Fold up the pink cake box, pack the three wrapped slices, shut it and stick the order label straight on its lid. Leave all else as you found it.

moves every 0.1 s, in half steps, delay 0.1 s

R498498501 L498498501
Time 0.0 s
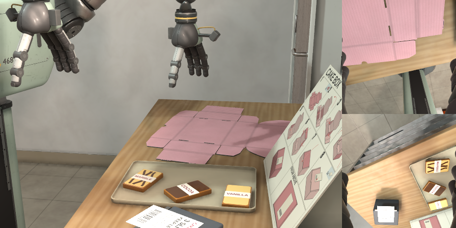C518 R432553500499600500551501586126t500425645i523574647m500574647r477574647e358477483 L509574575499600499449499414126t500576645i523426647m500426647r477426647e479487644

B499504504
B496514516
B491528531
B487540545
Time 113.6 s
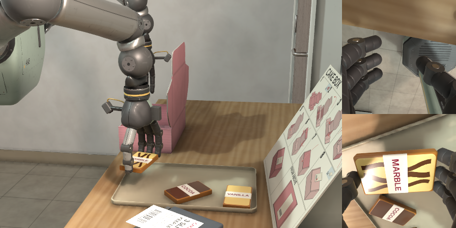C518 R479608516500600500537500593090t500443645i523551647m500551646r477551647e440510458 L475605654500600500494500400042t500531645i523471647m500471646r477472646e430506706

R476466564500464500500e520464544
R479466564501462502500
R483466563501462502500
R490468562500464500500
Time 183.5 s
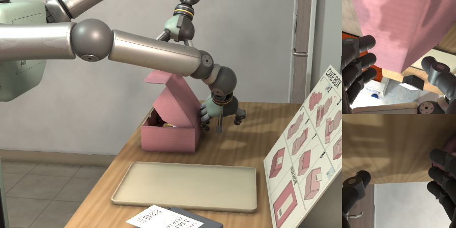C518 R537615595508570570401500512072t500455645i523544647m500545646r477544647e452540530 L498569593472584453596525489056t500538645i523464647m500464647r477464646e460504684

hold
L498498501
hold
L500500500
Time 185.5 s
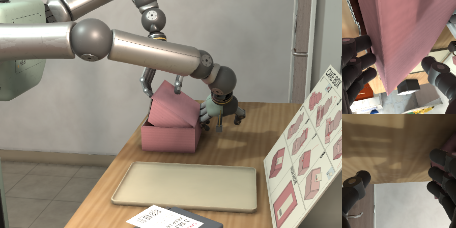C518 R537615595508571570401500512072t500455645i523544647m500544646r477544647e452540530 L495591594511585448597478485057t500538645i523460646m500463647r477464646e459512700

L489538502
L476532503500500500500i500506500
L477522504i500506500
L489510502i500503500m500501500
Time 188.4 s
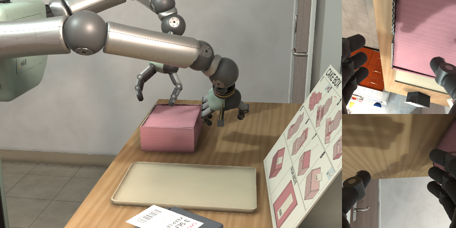C518 R537605583510571570401500515072t500455645i523544647m500544646r477545647e449533522 L487593598476585453597520486079t500549645i523452646m500452647r477453647e462516696

R478434426 Lt500501500
R486458454
R494488487 L500500500
R498498501
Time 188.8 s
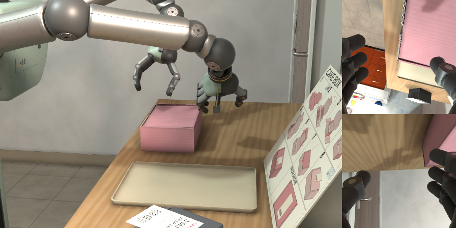C518 R534592569511570570401500515072t500454645i523544647m500544646r477545647e443525513 L486588600475585453597520485079t500549645i523452646m500452647r477453647e460513698

hold
L496498501
hold
hold
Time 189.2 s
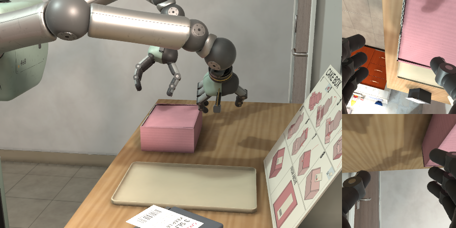C518 R534592569510570570401500515072t500454645i523544647m500544646r477545647e443524513 L486588600475585453597520485079t500549645i523452646m500452647r477453647e460513698

R497500503
hold
hold
hold
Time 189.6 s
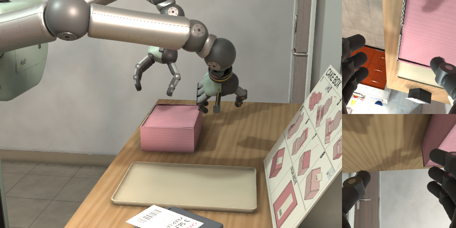C518 R534593569510570570401500515072t500454645i523544647m500544646r477545647e443525513 L486588600475585453597520485079t500549645i523452646m500452647r477453647e460513698

R455498478510512505500t500501500i500498500m500498500r500498500
R411498458519524510500t500502500i500499500r500499500e422502380
R393496447523526512500t500511499i500494500m500494500r500494500
R393500450523526512500t500502500i500497500m500497500r500498500
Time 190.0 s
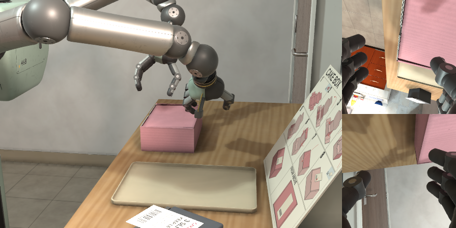C518 R522592564515565575404493526070t500456645i523543647m500543646r477544647e434524500 L486588600475585453597520485079t500549645i523452646m500452647r477453647e460513698

R396504453523526512500t500503500i500495500m500495500r500495500
R395510456525526513500t500504500i500495500m500495500r500495500
R395512456525526513500i500495500m500495500
R398514456525526513500t500505500i500495500m500495500r500495500
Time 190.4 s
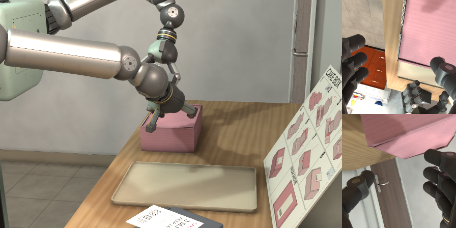C518 R500593554526553581412479543058t500461645i523537647m500537646r477538647e409532476 L486588600475585453597520485079t500549645i523452646m500452647r477453647e460513698

R398514456523524512500t500505500i500495500m500495500r500495500
R397518457523524512500t500505500i500495500m500495500r500495500
R398520456523526512500t500505500i500495500m500495500r500495500
R399522458525526513500t500505500i500495500m500495500r500495500
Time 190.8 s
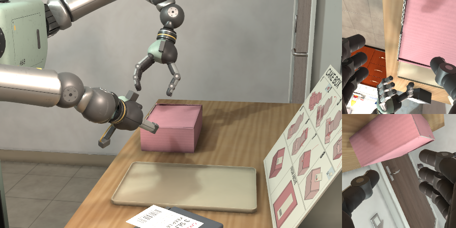C518 R478597544539541582424463554048t500466645i523532647m500532646r477533647e380543465 L486588600475585453597520485079t500549645i523452646m500452647r477453647e460513698

R402524458523524512500t500505500i500495500m500495500r500494500
R409524457523524512500t500505499i500497500m500498500r500497500e374532520
R427530455523524512500t500513496i500493498m500494498r500493498e392532525
R448536452523524512500t500502500i500498500m500498500r500498500e426520522
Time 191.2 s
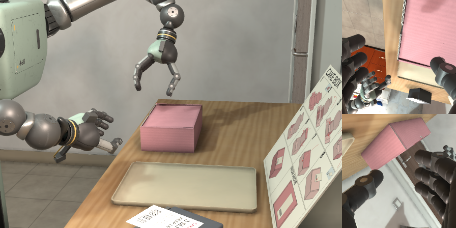C518 R458602533552531580440447560037t500472645i523527647m500527646r477527647e349551466 L486588600475585453597520485079t500549645i523452646m500452647r477453647e460513698

R464544446525526513500t500507498i500496499m500496499r500495499e452498515
R475544447522526513500t500496502i500501501m500501501r500501501e475488508
R487526469512514508500t500497501
R495506491504504502500m500501501
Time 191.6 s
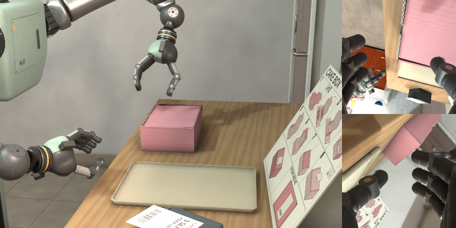C518 R450611522564523573457432560031t500476644i523524646m500525646r477524646e336552470 L486588600475585453597520485079t500549645i523452646m500452647r477453647e460513698

hold
hold
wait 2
R500498503
R501498504
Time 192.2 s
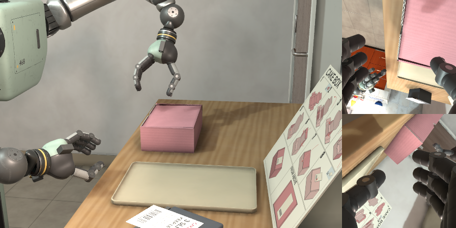C518 R450611522564523573457432559034t500474645i523525647m500525647r477525647e336552470 L486588600475585453597520485079t500549645i523452646m500452647r477453647e460513698

hold
hold
hold
B499500496
B494501484
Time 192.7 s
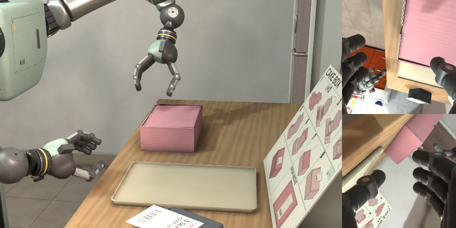C518 R451611522564523573457432559034t500474645i523525647m500525647r477525647e337552470 L486588600475585453597520485079t500549645i523452646m500452647r477453647e460513698

B487503468
L493496501500500500500 B480504452
B476505441
B473506435
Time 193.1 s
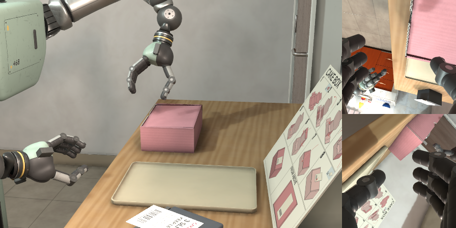C518 R438611516571523567463432563034t500474645i523525647m500525647r477525647e319552475 L480588590471585456595521477079t500549645i523452646m500452647r477453647e463513690

B473506432
B475505436
B478505443
B482504456
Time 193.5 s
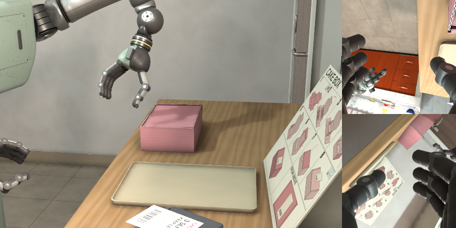C518 R406611507583523552476432569034t500474645i523525647m500525647r477525647e282552490 L461588571463585462589521458079t500549645i523452646m500452647r477453647e465513672

B488502470
B495501488
hold
hold
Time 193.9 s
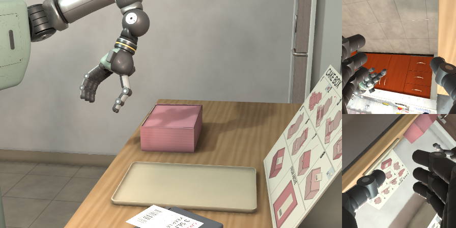C518 R390611505587523544482432571034t500474645i523525647m500525647r477525647e266552500 L452588564459585466584520450079t500549645i523452646m500452647r477453647e465513664

hold
hold
hold
hold
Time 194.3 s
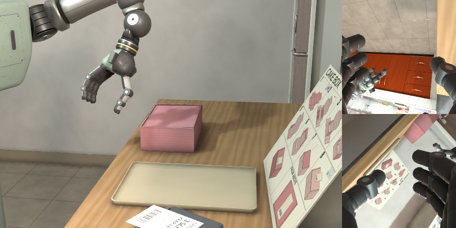C518 R391611505587523544482432571034t500474645i523525647m500525647r477525647e266552500 L452588564459585466584521450079t500549645i523452646m500452647r477453647e465513664

hold
hold
hold
R534490478511512501500e532492472
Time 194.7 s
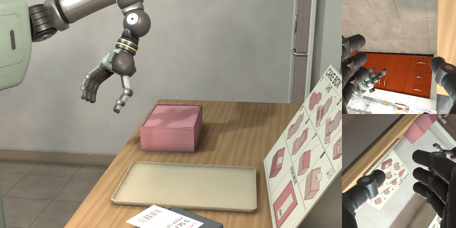C518 R391611505587523544482432571034t500474645i523525647m500525647r477525647e266552500 L452588564459585466584521451079t500549645i523452646m500452647r477453647e465513664

R570482455521522503500e557486450
R586480446525526505500e569488445
R585480445527528503500
R585476445525528502500
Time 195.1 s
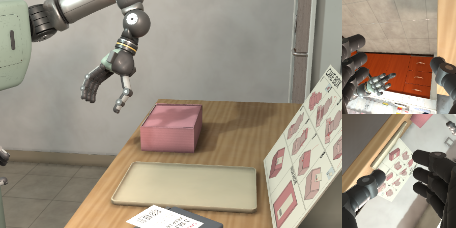C518 R403609496592520535492423563034t500474645i523525647m500525647r477525647e275550492 L452588564459585466584521451079t500549645i523452646m500452647r477453647e465513664

R582476448525528502500
R585476445525530502500
R583478443525530502500
R585478445527528503500
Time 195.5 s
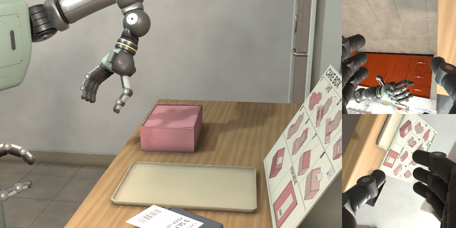C518 R421604483597516519505412547034t500474645i523525647m500525647r477525647e289550484 L452588564459585466584521450079t500549645i523452646m500452647r477453647e465513664

R585476445527528503500e573496474
R583476446524528503500e575490477
R585476445524530503500
R585478445527530503500
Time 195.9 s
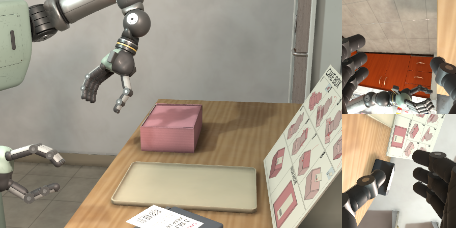C518 R440600470599516503514405527034t500474645i523525647m500525647r477525647e304550479 L452588564459585466584521451079t500549645i523452646m500452647r477453647e465513664

R585478445527528503500
R583476446525528505500
R583474446525528505500e584490496
R585474445527528503500e595488499
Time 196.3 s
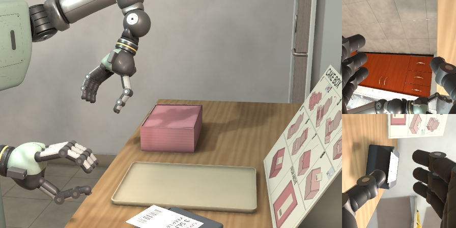C518 R458596458597519486520402504034t500474645i523525647m500525647r477525647e320549476 L452588564459585466584521451079t500549645i523452646m500452647r477453647e465513665

R579476447524528503500
R549484468514518501500
hold
hold
